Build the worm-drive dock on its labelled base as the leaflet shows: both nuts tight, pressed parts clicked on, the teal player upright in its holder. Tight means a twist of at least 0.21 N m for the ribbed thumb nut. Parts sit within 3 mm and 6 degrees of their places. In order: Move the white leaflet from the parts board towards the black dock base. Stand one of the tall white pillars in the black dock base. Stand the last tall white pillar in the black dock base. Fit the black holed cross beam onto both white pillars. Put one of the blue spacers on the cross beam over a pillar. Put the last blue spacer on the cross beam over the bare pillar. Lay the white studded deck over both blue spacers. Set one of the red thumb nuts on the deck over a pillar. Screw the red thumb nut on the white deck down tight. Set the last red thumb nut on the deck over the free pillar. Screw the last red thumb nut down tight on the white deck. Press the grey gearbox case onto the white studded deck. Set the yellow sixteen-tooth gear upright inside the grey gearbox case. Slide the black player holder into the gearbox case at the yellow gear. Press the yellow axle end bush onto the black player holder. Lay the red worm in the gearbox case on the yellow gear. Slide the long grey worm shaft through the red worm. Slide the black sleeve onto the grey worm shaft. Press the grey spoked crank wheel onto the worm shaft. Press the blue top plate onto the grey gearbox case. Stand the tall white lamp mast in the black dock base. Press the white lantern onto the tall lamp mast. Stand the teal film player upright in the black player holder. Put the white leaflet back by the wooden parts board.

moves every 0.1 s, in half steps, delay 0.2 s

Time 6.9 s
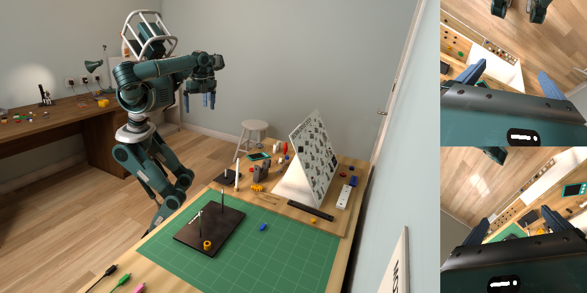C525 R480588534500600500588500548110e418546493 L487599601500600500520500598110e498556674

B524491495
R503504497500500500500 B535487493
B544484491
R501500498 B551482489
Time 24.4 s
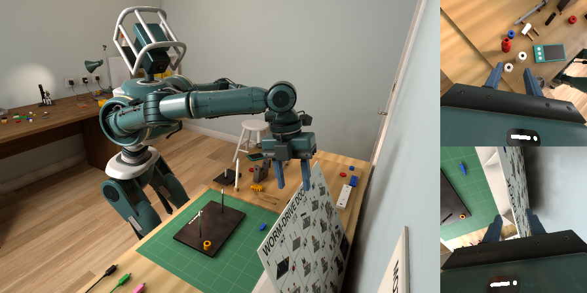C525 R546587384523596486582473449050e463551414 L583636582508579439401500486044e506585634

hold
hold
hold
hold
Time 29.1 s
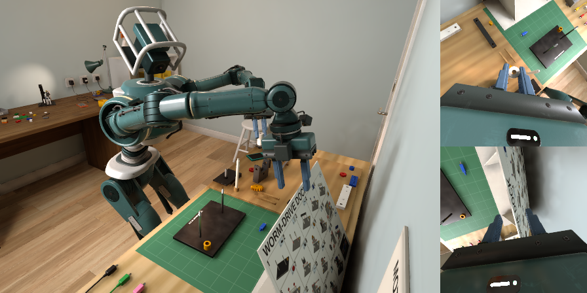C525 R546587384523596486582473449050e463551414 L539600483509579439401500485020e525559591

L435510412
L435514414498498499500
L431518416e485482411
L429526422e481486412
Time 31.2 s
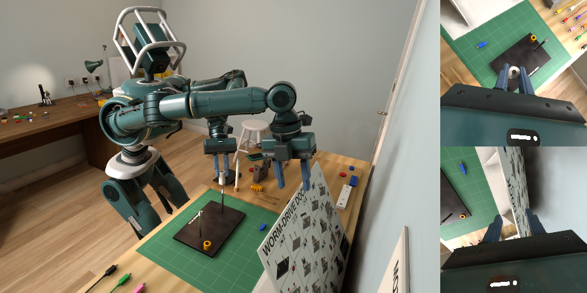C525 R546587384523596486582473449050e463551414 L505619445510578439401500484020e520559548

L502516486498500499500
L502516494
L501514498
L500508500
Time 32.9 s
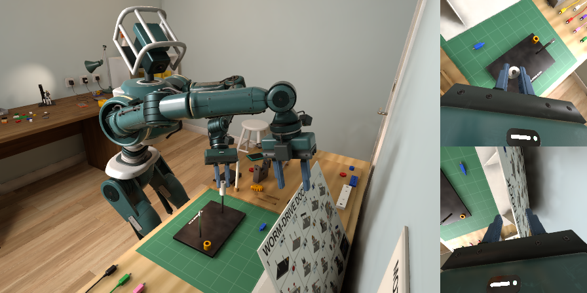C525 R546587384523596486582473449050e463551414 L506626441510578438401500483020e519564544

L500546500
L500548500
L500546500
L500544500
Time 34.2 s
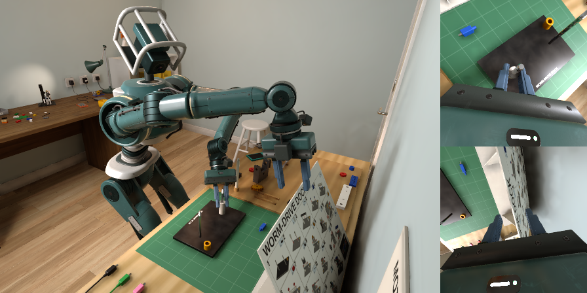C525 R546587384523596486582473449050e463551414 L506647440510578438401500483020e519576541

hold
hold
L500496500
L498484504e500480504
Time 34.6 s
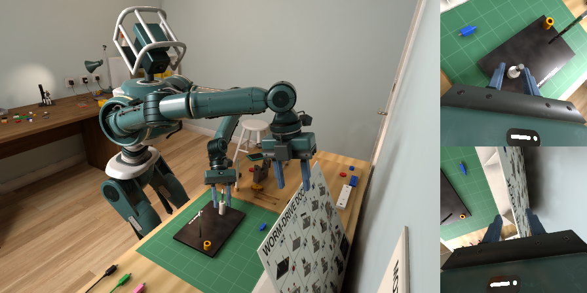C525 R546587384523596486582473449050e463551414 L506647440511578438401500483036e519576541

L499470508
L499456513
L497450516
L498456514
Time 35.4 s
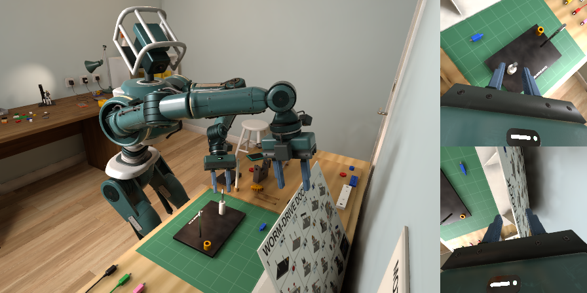C525 R546587384523596486582473449050e463551414 L505634444511578438401500483036e521567546

hold
L495484511500494500508
L492464525500488500500
L493444547500482500500e501452533
L497434568502478501500e502440551
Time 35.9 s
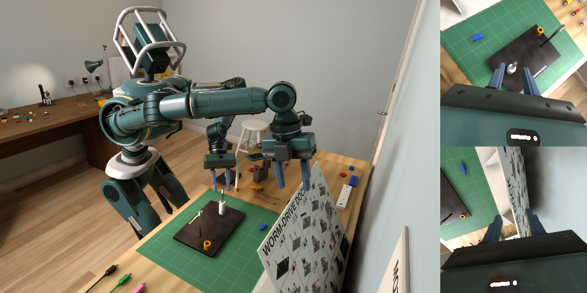C525 R546587384523596486582473449050e463551414 L505631446512578438402500480041e521563548

L506436583502478501500e505444570
L516444591502478501500e505452580
L524452597502480501500e503460590
L529458601500482500500e499470600
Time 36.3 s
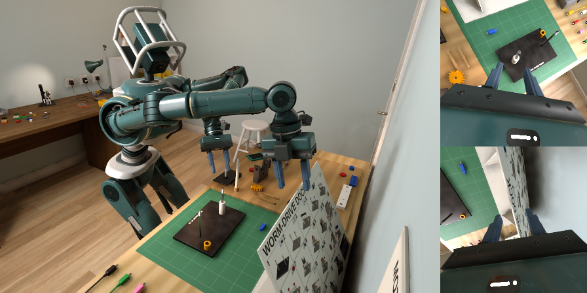C525 R546587384523596486582473449050e463551414 L505619459521578441406500467044e521554557

L534466604500482500500e497478605
L539472603502482501500e491486607
L541478602502482501500e486496609
L544484601502484501500e479504611
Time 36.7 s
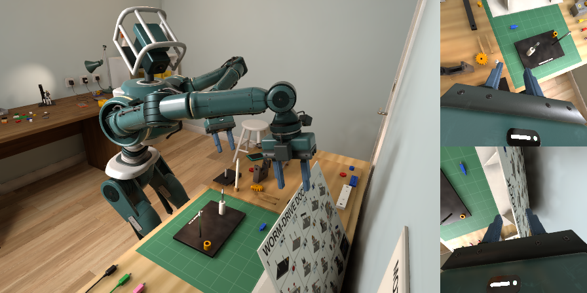C525 R546587384523596486582473449050e463551414 L511609481529578444411500454044e522547579

L548488603502484501500e473512610
L550492602502484501500e468522610
L553498601502484501500e462530605
L554502599502484501500e456534599
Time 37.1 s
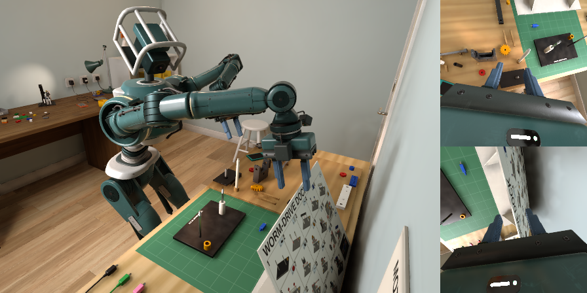C525 R546587384523596486582473449050e463551414 L522605506536578449419500442044e515549610

L557506596500484500500e453542591
L560510595500484500500e451546579
L561514593502484501500
L561520591502484501500
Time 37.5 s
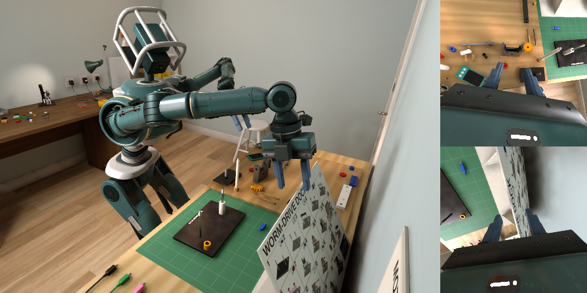C525 R546587384523596486582473449050e463551414 L534605528542578454426499432044e505559630

L564526590500482500500
L565530586500482500500
L568536581500482500500
L569544577501480498500
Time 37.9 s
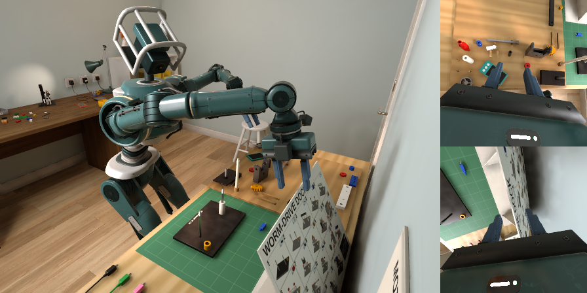C525 R546587384523596486582473449050e463551414 L546609546546579459434499425044e497567640

L570552571503478499500e491512507
L571558563502478501500
L567566546500478500500
L560572532500478500500
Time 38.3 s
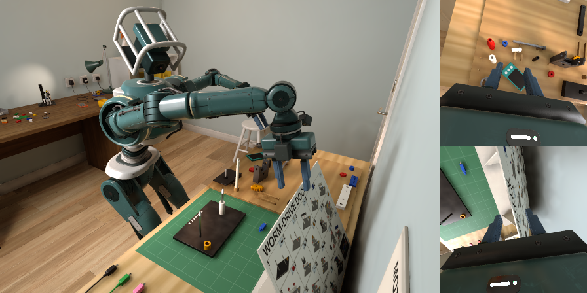C525 R546587384523596486582473449050e463551414 L561619563552579467446500416044e492573644

L546558515501480498500
L527542503501486498500
L512520498
L503506499500498500500
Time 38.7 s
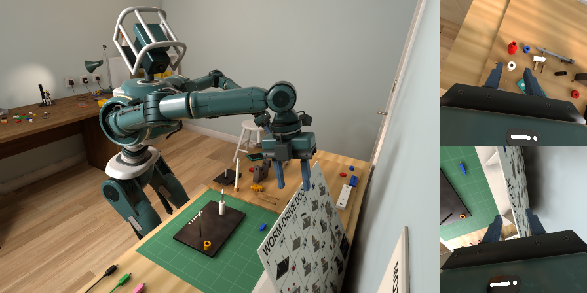C525 R546587384523596486582473449050e463551414 L574634571556579476460500408044e497574641

L500500500
hold
hold
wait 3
L504516495
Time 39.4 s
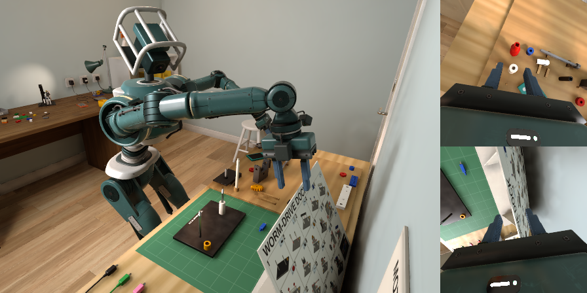C525 R546587384523596486582473449050e463551414 L576636571557579477463500407044e499574640

L510532491
L512540492
L509538493501500498500e516504487
L508534497e514498488
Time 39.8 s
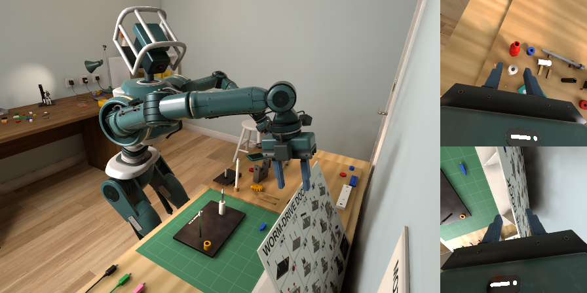C525 R546587384523596486582473449050e463551414 L577641570557579477463500407044e501575638

L506528496e510500491
L505516498
hold
L500500500
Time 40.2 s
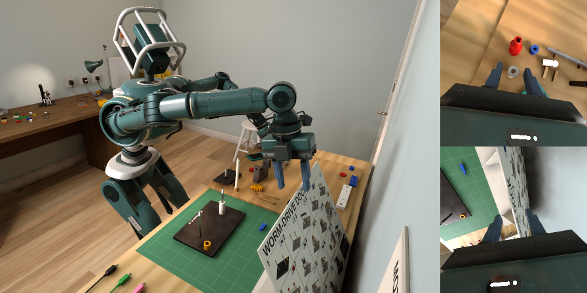C525 R546587384523596486582473449050e463551414 L579648569558579478463501407044e504576635

L498500499500502500460
L500500500500500500460
L500500500500500500460
L500500500500500500466
L500500500
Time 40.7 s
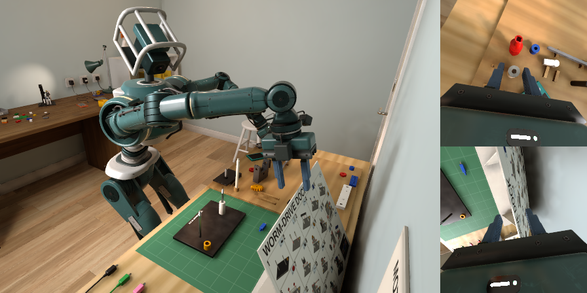C525 R546587384523596486582473449050e463551414 L579648569558579478463501407034e504576635

hold
hold
hold
L500484500
L500466500
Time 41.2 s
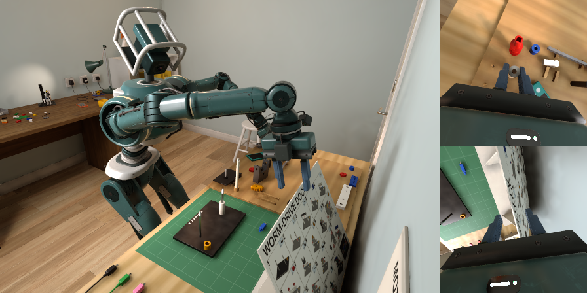C525 R546587384523596486582473449050e463551414 L579648569558579478463501407020e504576635

L494458504
L485458511
L467456521
L453460528
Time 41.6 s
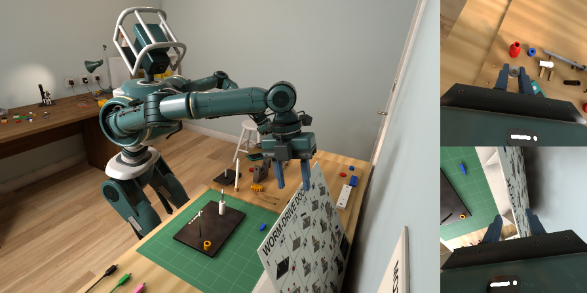C525 R546587384523596486582473449050e463551414 L578640570558579477463501407020e501574638

L457470525
L472482519
L488490508
hold
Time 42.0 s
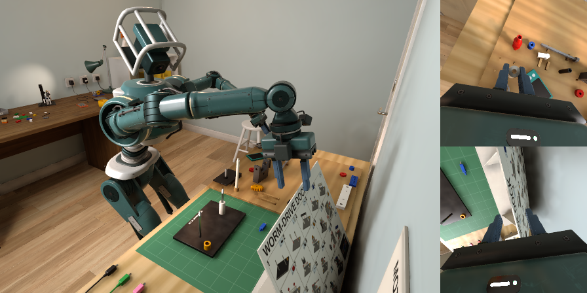C525 R546587384523596486582473449050e463551414 L569633575558578477463501407020e493576644

L500500500
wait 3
B500501497
B500504490
B499508478
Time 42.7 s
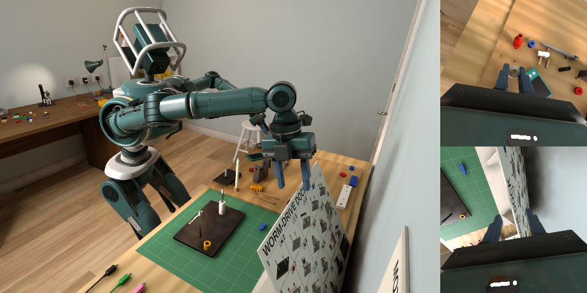C525 R546587384523596486582473449050e463551414 L569632575558579477463501407020e491577645

B498512466
B498515456
B498519447
B498522439
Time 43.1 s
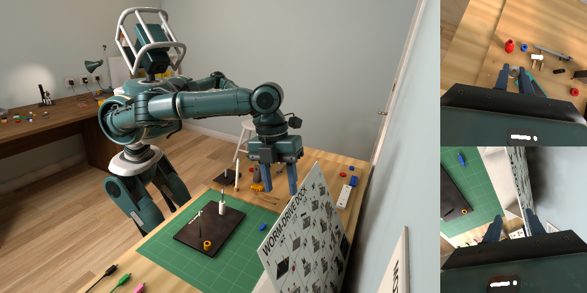C525 R532587377521596484576473441050e453551416 L574632566555579472454501411020e503577643

B497524432
B497525428
B498526425
B498527423
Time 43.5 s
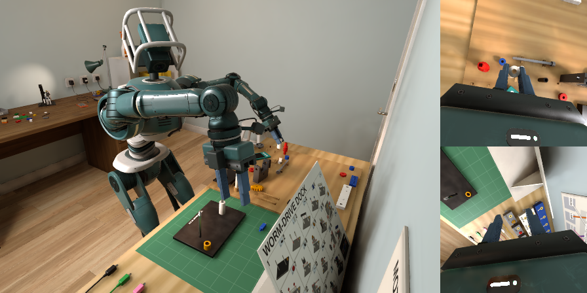C525 R501587368518596480563473427050e432551422 L581632544548579461437501422020e527577634

B498527424
B497526426
B497524430
B498522436
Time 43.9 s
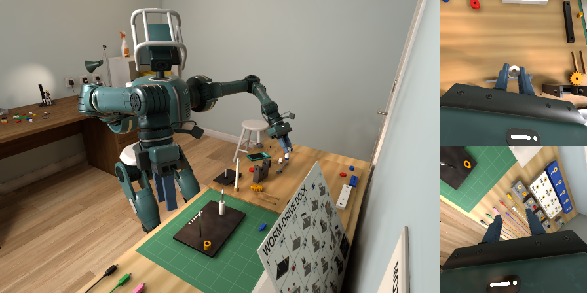C525 R465587366513596476544473414050e410551434 L583633518538579451421501439020e552577618

B498520444
B498517452
B498513462
B499509473
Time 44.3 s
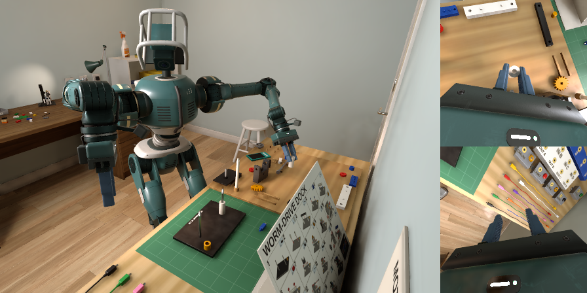C525 R438587370508596474528473408050e396551447 L581633499529579445411501454020e568577603

B499506484
hold
hold
hold
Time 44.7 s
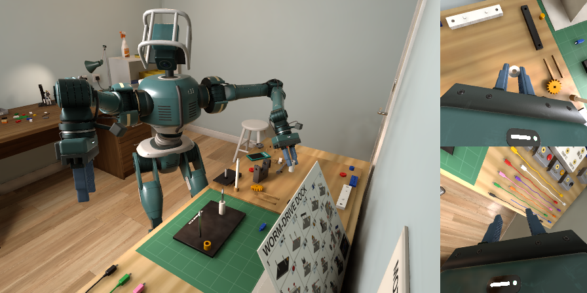C525 R429587372507596474523473406050e392551451 L580633493525579444409501460020e573577597

hold
hold
L491484492500506500500
L477466482500512500500
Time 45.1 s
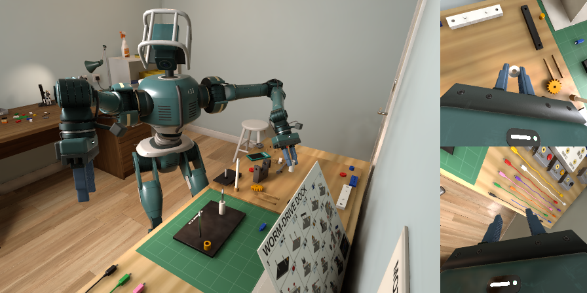C525 R430587372507596474523473406050e392551451 L580632493526579444409501459020e573577597

L457456464500516500500
L436454445500518500500
L425460436500516500500
L420466433500514500500e504462419
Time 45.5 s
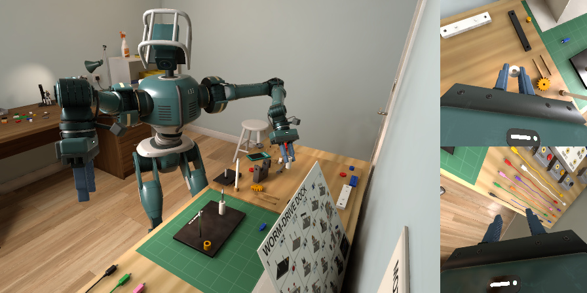C525 R430587372507596474523473406050e392551451 L571624485519579441405501470020e574573591

L418472433500514500500e498456417
L419476431500512500500
L419478429499512502500
L419482431499512502500
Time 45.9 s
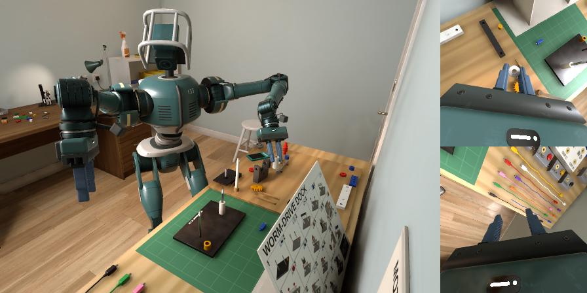C525 R430587372507596474523473406050e392551451 L555618472514579440402501479020e574566577

L419482431500512500500e474474408
L417484430500510500500e467472410
L417488430500510500500e461478412
L418490428498512499500e458488415
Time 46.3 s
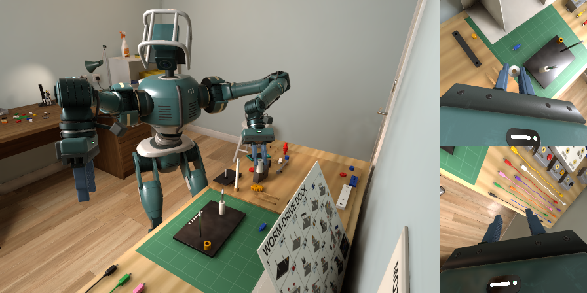C525 R430587372507596474523473406050e392551451 L537614456508579439401500487020e570560557

L418490428497512501500e454492420
L417492430499512502500e448496422
L417494430500512500500e443500424
L417498430500512500500e438506426
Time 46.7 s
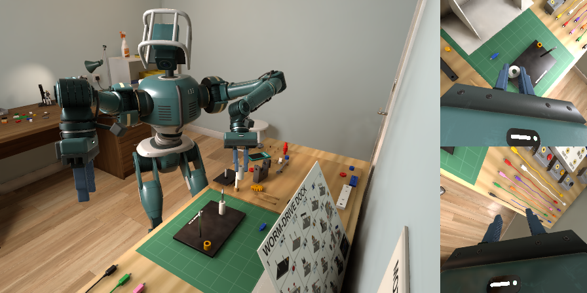C525 R430587372507596474523473406050e392551451 L518612441503579439400500496020e560556537

L417500430498514499500e436512431
L419504431498516499500e434518435
L424514438499520502500e441526445
L437524449499522502500
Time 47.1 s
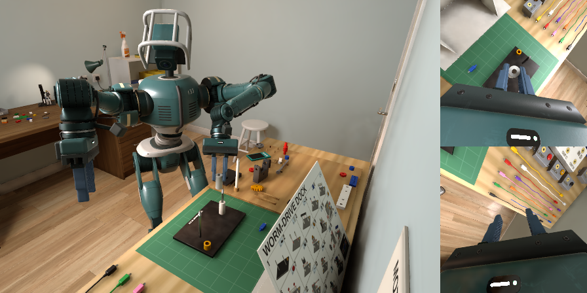C525 R430587372507596474523473406050e392551451 L499611425497579439400500506020e546558521

L465532470498516499500
L489534489498506499500
L500522500
hold
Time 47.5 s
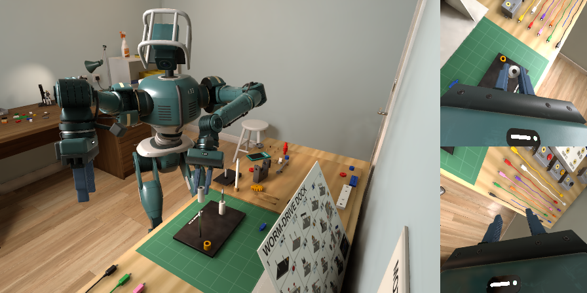C525 R430587372507596474523473406050e392551451 L488617416489579440402500519020e536564511

hold
hold
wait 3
L500500485498500499500
L497502471
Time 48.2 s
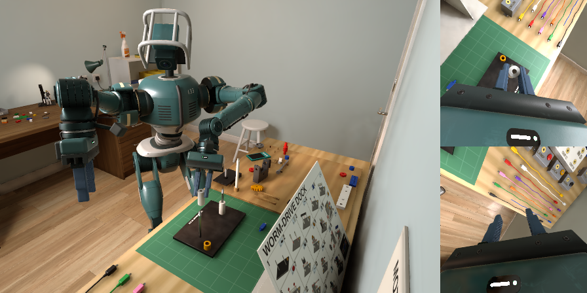C525 R430587372507596474523473406050e392551451 L488619416489579440402500519020e536565511

L496508474497500501500
L497514486
L501516494
L499514497
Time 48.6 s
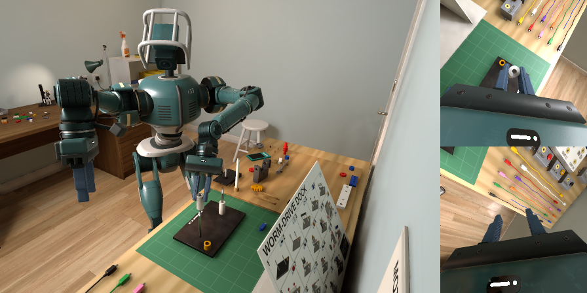C525 R430587372507596474523473406050e392551451 L488620411488578438402500519020e533567509

hold
hold
L502502501
hold
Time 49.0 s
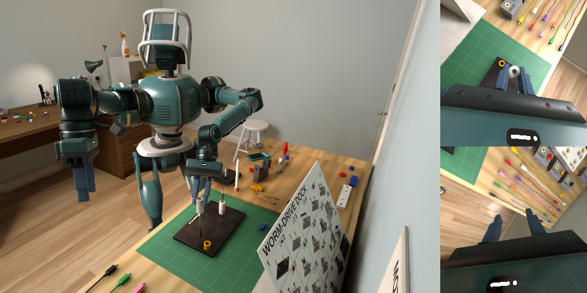C525 R430587372507596474523473406050e392551451 L488623411488578438402500519020e532569508

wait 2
L500510500
L501518498
L501518498
L500512500
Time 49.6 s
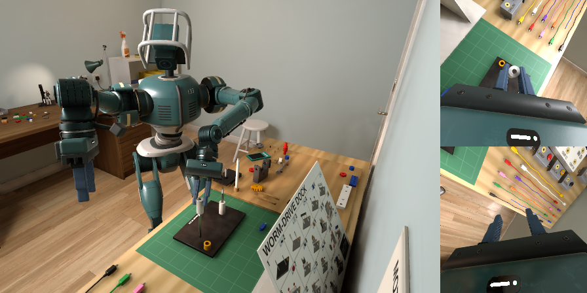C525 R430587372507596474523473406050e392551451 L488623411488578438402500519020e532570508

hold
hold
hold
L501502498
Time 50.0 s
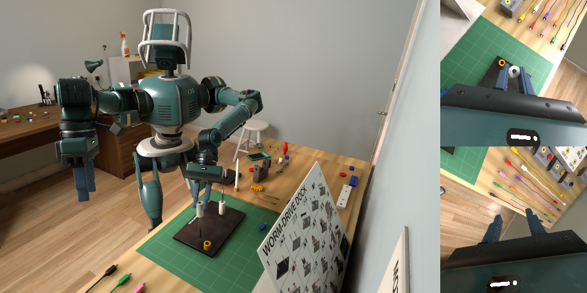C525 R430587372507596474523473406050e392551451 L488626411488578438402500519020e532571508

L502502496
L503500499
L501500503
L499502502
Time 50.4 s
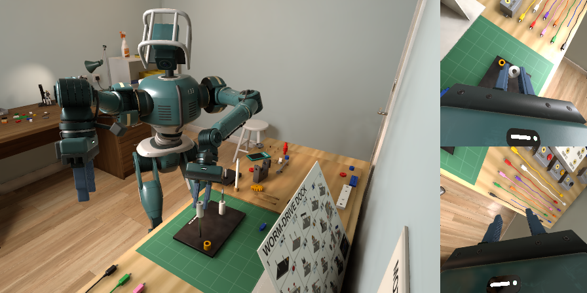C525 R430587372507596474523473406050e392551451 L488626411488578439402500519020e532571508

L496502498
L501500498
L504498500
L502498501
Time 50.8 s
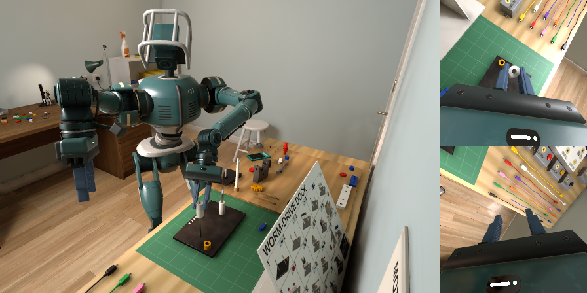C525 R430587372507596474523473406050e392551451 L488626411489578438402500519020e532571508

L499500502
L498500499
L500500496
L501502498
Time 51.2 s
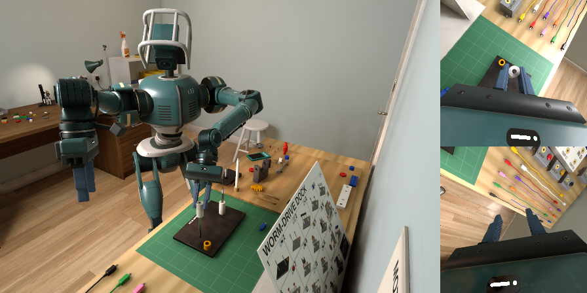C525 R430587372507596474523473406050e392551451 L488626411488578438402500519020e532571508

L502504501
L502506501
hold
hold
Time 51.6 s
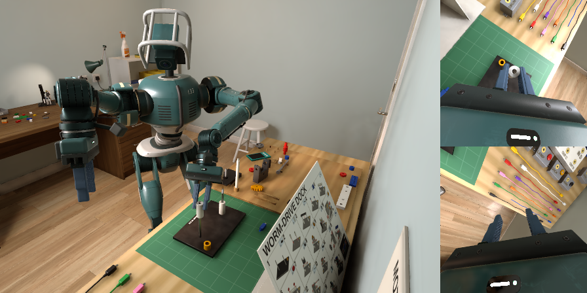C525 R430587372507596474523473406050e392551451 L488627411488578438402500519020e532571508

hold
L500516500
L500532500
L501542498
L501544498
